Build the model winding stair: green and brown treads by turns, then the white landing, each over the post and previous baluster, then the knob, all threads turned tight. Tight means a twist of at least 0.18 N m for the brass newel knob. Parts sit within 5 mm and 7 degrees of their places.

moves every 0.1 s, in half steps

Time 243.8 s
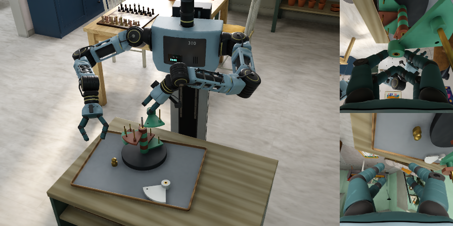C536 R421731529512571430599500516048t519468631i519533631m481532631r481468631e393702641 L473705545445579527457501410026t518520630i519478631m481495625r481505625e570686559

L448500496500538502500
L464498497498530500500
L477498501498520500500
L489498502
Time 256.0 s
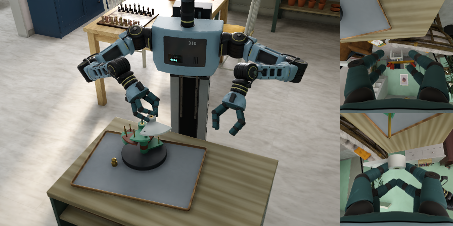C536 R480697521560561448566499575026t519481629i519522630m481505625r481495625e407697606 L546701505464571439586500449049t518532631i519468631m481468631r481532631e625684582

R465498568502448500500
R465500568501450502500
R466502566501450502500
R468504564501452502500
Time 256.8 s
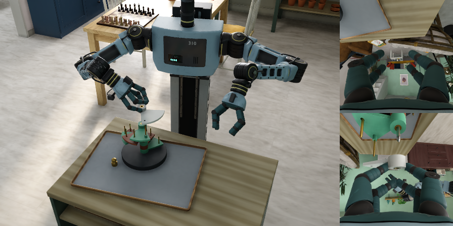C536 R471699540576562482524499597026t519481629i519522630m481505625r481495625e402699613 L546701505464571439586500449049t518532631i519468631m481468631r481532631e624684582

R496512509t500531485i500452467
R499506504
hold
hold
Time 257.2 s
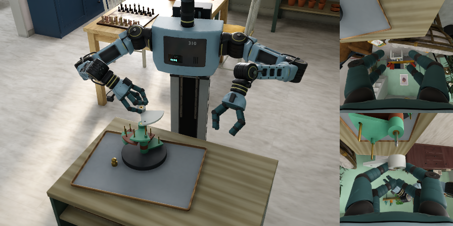C536 R471701541576563485521498598026t519480630i519522630m481505625r481495625e402699614 L546701505464571439586500449049t518532631i519468631m481468631r481532631e624684582

hold
hold
R501498502
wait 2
R501502504498500500500
R499506504497500497500
R499512504
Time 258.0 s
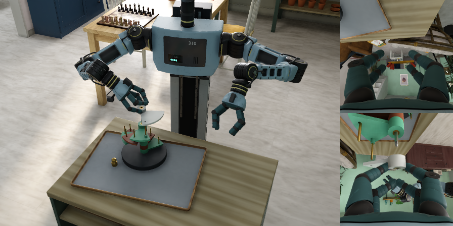C536 R471701541577562484521499598026t519480630i519522630m481505625r481495625e402699614 L546701505464571439586500449049t518532631i519468631m481468631r481532631e624684582

R499516504
R499520504
R500520502
R501520502
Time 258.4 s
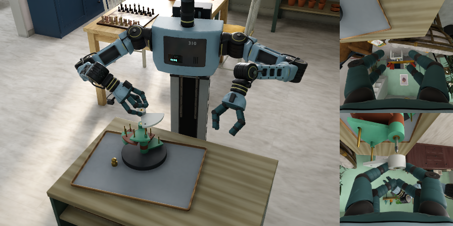C536 R471705541577561484521499598026t519480630i519522630m481505625r481495625e402701616 L546701505464571439586500449049t518532631i519468631m481468631r481532631e624684582

R501522502
R501522502
R500522502
R500524502
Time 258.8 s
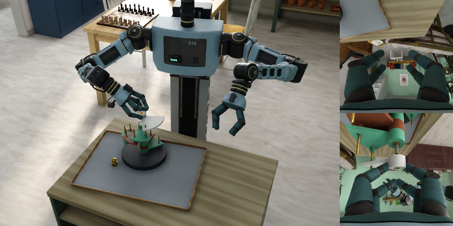C536 R471709541577561484521499598026t519481630i519522630m481505625r481495625e402702617 L546701505464571439586500449049t518532631i519468631m481468631r481532631e624684582

R500526502
R500530502e498506508
R500532502e498506508
R501528502
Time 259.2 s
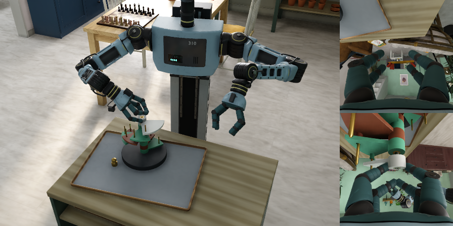C536 R471714541577561484521499598026t519481630i519522630m481505625r481495625e401704618 L546701505464571439586500449049t518532631i519468631m481468631r481532631e624684582

R501522502
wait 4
Rt500516494i500472488m500485491r500515491
Rt500501500i500501500m500501500r500501500
Rt500498500i500502500m500502500r500498500
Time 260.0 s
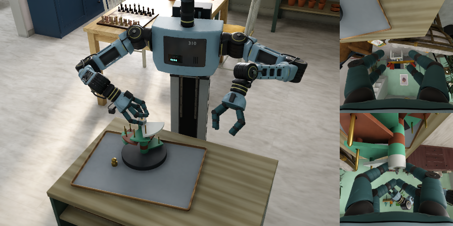C536 R471716541577562484521499598027t519480630i519523631m481506625r481495626e401704619 L546701505464571439586500449049t518532631i519468631m481468631r481532631e624684582

Rt500496500i500504500m500504500r500496500
Rt500489500i500510500m500515503r500484503
Rt500487500i500511500m500519504r500480504
Rt500490501i500506500m500519505r500481504
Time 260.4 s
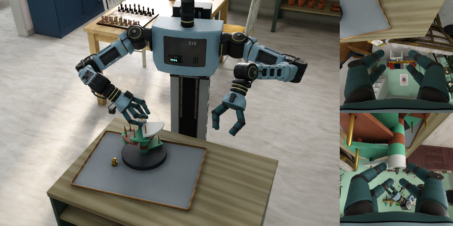C536 R471716541577562484521499598045t519470630i519532631m481517628r481483628e401704619 L546701505464571439586500449049t518532631i519468631m481468631r481532631e624684582

Rt500496501i500501500m500513503r500487503
Rt500501501m500508502r500492502
Ri500498500m500505501
R500494502
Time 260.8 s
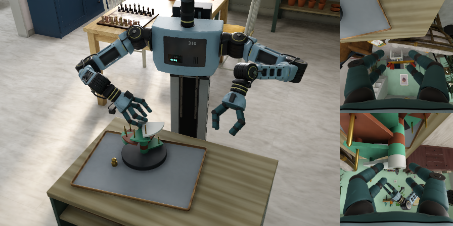C536 R471716541577561484521499598050t519467631i519533631m481530631r481470631e401704619 L546701505464571439586500449049t518532631i519468631m481468631r481532631e624684582

R500484502r500498500
R500468502
R500450502500502500500
R496446501501508502500
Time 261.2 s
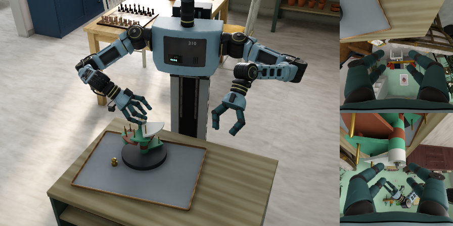C536 R471713541577562484521499598049t519468631i519532631m481531631r481468631e401703618 L546701505464571439586500449049t518532631i519468631m481468631r481532631e624684582

R490456498502516507500
R485472494503524513500
R482486489506532518500
R478492489507538520500
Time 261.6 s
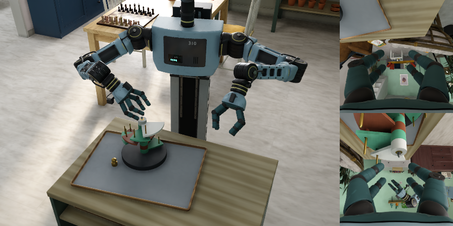C536 R468706540571566476533499594048t519468631i519532631m481532631r481468631e400699617 L546701505464571439586500449049t518532631i519468631m481468631r481532631e624684582

R477496486509542521500
R475498486509542521500
R475498486511542521500
R475500486514542520500
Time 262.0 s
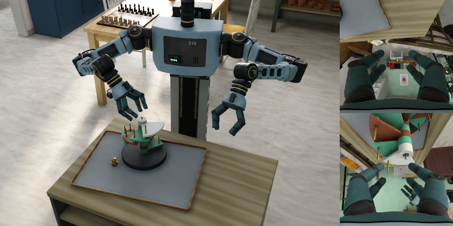C536 R464706537555576465554499584048t519468631i519532631m481532631r481468631e399696617 L546701505464571439586500449049t518532631i519468631m481468631r481532631e624684582

R475500484514544520500
R473500483516544518500
R473500483516544518500
R471500483517542516500
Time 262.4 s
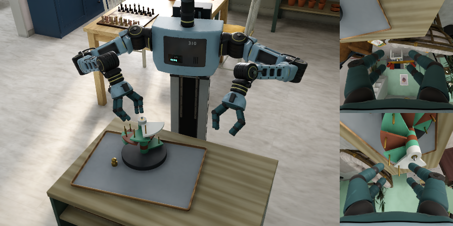C536 R459707534537584461573499568048t519468631i519532631m481532631r481468631e400693613 L546701505464571439586500449049t518532631i519468631m481468631r481532631e624684582

R473500483519542515500
R471500483519542513500
R471500485519542513500
R469502484520542511500e523476464
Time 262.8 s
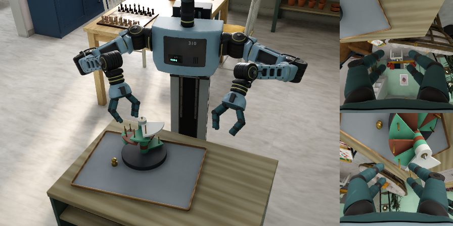C536 R454707531522591464587499549048t519468631i519532631m481532631r481468631e403690608 L546701505464571439586500449049t518532631i519468631m481468631r481532631e624684582

R469502484522544511500e523472466
R469500484522544510500e525476467
R467500484523544508500
R467502484523542506500
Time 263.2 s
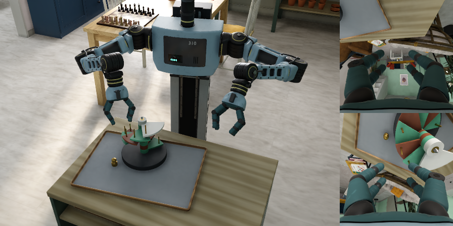C536 R449708528508596472597499525048t519468631i519532631m481532631r481468631e407686603 L546701505464571439586500449049t518532631i519468631m481468631r481532631e624684582

R467506484523542506500
R466516486524542504500
R464530485522542503500
R464552487522542501500
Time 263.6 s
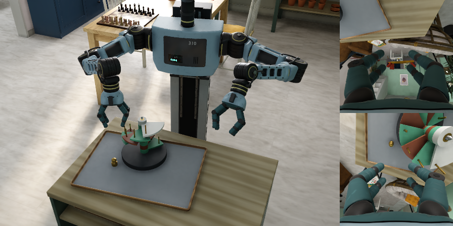C536 R443710525501599484600499501048t519468631i519532631m481532631r481468631e412684598 L546701505464571439586500449049t518532631i519468631m481468631r481532631e624684582

R466578488523540499500
R468600488521538499500
R473618491517532498500
R481622495511522498500
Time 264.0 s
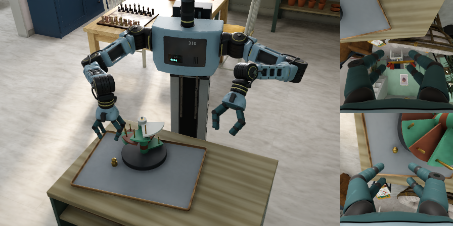C536 R438725523499600497598500480048t519468631i519532631m481532631r481468631e415688596 L546701505464571439586500449049t518532631i519468631m481468631r481532631e624684582

R488616499504512499500
R494594501502506500500
R498568501
R500542502
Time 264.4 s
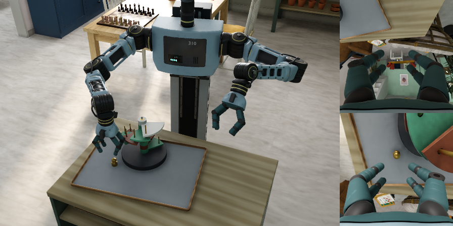C536 R436742522500600500597500474048t519468631i519532631m481532631r481468631e417695596 L546701505464571439586500449049t518532631i519468631m481468631r481532631e625684582

hold
hold
hold
hold
R501504504
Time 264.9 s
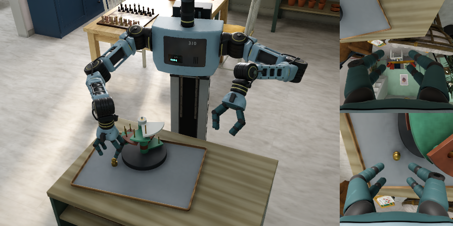C536 R436745522500600500597500474048t519468631i519532631m481532631r481468631e417696596 L546701505464571439586500449049t518532631i519468631m481468631r481532631e625684582

R503510505500500498500
R503522505
R501534502
R500546502
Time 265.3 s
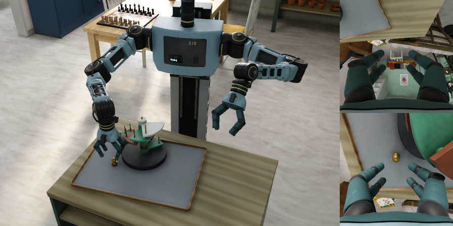C536 R437748523500600500597500474048t519468631i519532631m481532631r481468631e417697597 L546701505464571439586500449049t518532631i519468631m481468631r481532631e625684582

R500554502
R500556502
R500550502t500506500i500494500m500494500r500506500e508512500
R499538504t500512500i500488500m500488500r500512500
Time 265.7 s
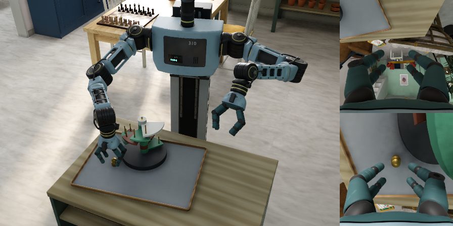C536 R437757522500600500597500474047t519469631i519531631m481531631r481469631e418700597 L546701505464571439586500449049t518532631i519468631m481468631r481532631e625684582

R499526504t500512500m500488500r500512500
Rt500503499i500495499m500495499r500505499
Rt500514495i500479493m500479492r500521492
Rt500504499i500495499m500494499r500506499
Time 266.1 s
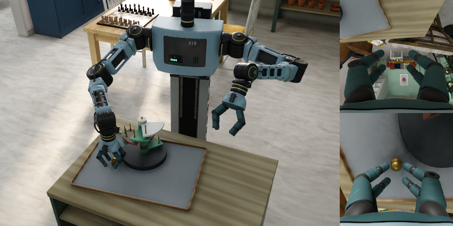C536 R436760522500600500597500474027t519478631i519522630m481521631r481479631e419701597 L546701505464571439586500449049t518532631i519468631m481468631r481532631e625684582

Rt500512496i500484494m500483494r500517494
Rt500520491i500471484m500475486r500525486
Rt500529483i500460471m500465473r500535473
Rt500527485i500461472m500471478r500529478
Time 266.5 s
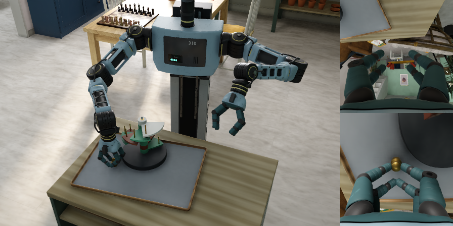C536 R436760522500600500597500474014t519485629i519515629m481505625r481495625e419701597 L546701505464571439586500449049t518532631i519468631m481468631r481532631e625684582

R501498502t500529484i500459471m500470477r500530477
hold
Ri500459470
hold
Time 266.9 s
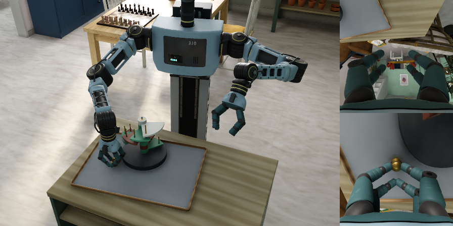C536 R437760522500600500597500474013t519486628i519515629m481504626r481495626e419701597 L546701505464571439586500449049t518532631i519468631m481468631r481532631e625684582

hold
R500488502
R500472502
R500444502
R499418504
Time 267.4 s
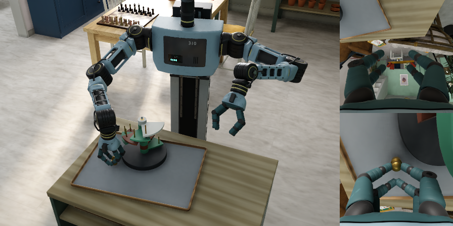C536 R437758522500600500597500474013t519486628i519515629m481504626r481495626e418700597 L546701505464571439586500449049t518532631i519468631m481468631r481532631e625684582

R503390505500496500500
R505372503500492500500
R513362507500482500500
R518358509500472500500
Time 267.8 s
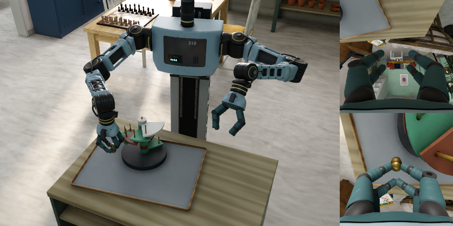C536 R437740523500600500597500476013t519486628i519515629m481504626r481495626e416693596 L546701505464571439586500449049t518532631i519468631m481468631r481532631e625684582

R524358510500462500500e506436483
R528362513500456500500e506420483
R532378514500452500500e505416487
R531398516500450500500e506418493
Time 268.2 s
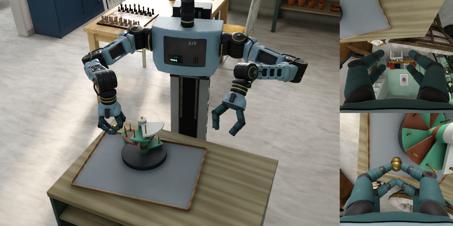C536 R442715524500600499600500501013t519486628i519515629m481504626r481495626e416681594 L546701505464571439586500449049t518532631i519468631m481468631r481532631e625684582

R531428516500450498500e508438494
R531454516500450498500e507462496
R531476516500450498500e504476499
R531490516500450500500t499527485i500459469e502476500
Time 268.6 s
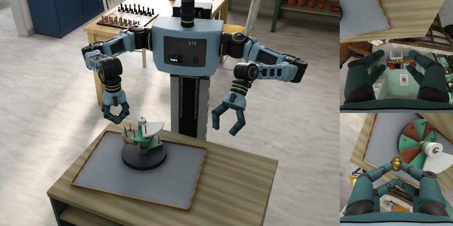C536 R447706526501600499596499529013t519486628i519515629m481504626r481495626e417673594 L546701505464571439586500449049t518532631i519468631m481468631r481532631e624684582

R531496518500450500500
R531498518500450500500
R530498520500450498500
R530500520500450498500
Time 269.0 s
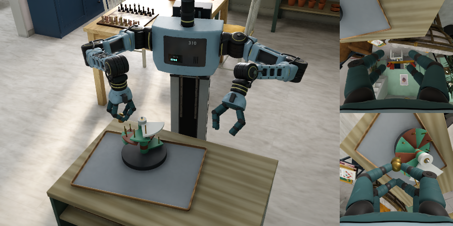C536 R451705528501600500585500552013t518486629i519515629m481504626r481495626e417671594 L546701505464571439586500449049t518532631i519468631m481468631r481532631e625684582

R528500519500450498500
R528500519500448500500
R528498519500448500500
R528498519500450500500e505498497
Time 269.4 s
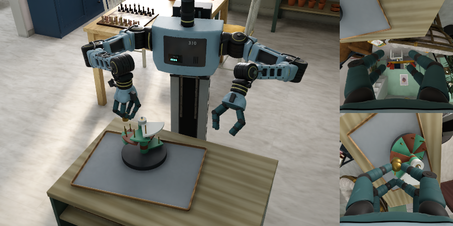C536 R457706531501600500564499577013t518486629i519515629m481504626r481495626e417672594 L546701505464571439586500449049t518532631i519468631m481468631r481532631e625684582

R528498521500450498500e502484500
R528498521500450498500e502482500
R527498523500450498500e502484500
R525498523500450500500
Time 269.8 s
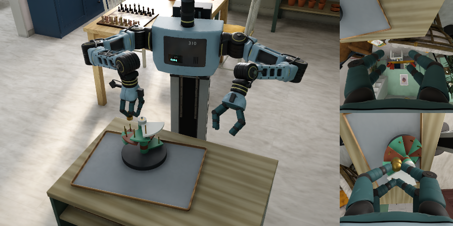C536 R461706535502600501539499592013t518486629i519515629m481504626r481495626e417670594 L546701505464571439586500449049t518532631i519468631m481468631r481532631e625684582

R526498521500450500500
R524498520500450500500
R525498523502450500500
R523498522500450500500
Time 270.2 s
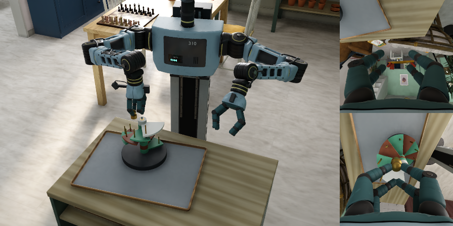C536 R465706537501600501515499599013t518486628i519515629m481504626r481495626e417670594 L546701505464571439586500449049t518532631i519468631m481468631r481532631e624684582

R523498522500450498500
R523498522500448498500
R521500522502450499500
R521500522502450500500
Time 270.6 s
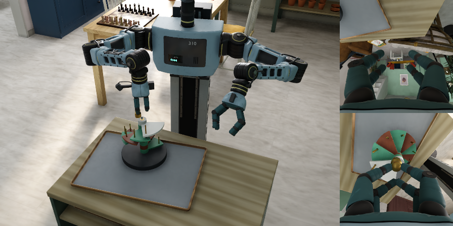C536 R470705541501600502483498598013t518486629i519515629m481504626r481495626e418671594 L546701505464571439586500449049t518532631i519468631m481468631r481532631e624684582

R518500521500454500500
R516498518500460500500
R511498515500468500500
R508498510500478500500e505494497
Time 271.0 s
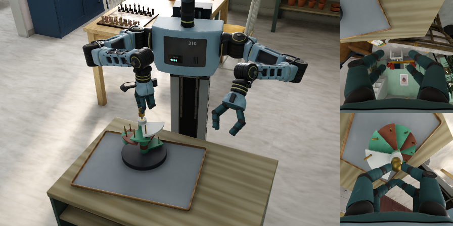C536 R472706544500600503460498592013t518486629i519515629m481504626r481495626e418671593 L546701505464571439586500449049t518532631i519468631m481468631r481532631e624684582

Ri499458468
hold
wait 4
R497498503
hold
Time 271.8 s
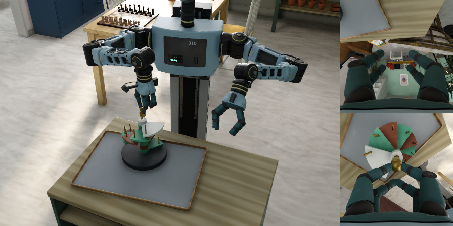C536 R473706544500600503455498589013t518486629i519515629m481504626r481495626e418670593 L546701505464571439586500449049t518532631i519468631m481468631r481532631e624684582

hold
hold
R499500504
R499500504497500503500
R497502503497500505500e502486500
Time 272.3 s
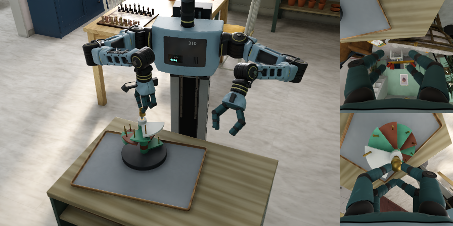C536 R473706544500600502455498589013t518486629i519515629m481504626r481495626e418670593 L546701505464571439586500449049t518532631i519468631m481468631r481532631e624684582

R497504503497500505500e502484500
R497508503e502484500
R499512504500500502500t501527486i499458468e500492502
R497512503500500502500i499458467
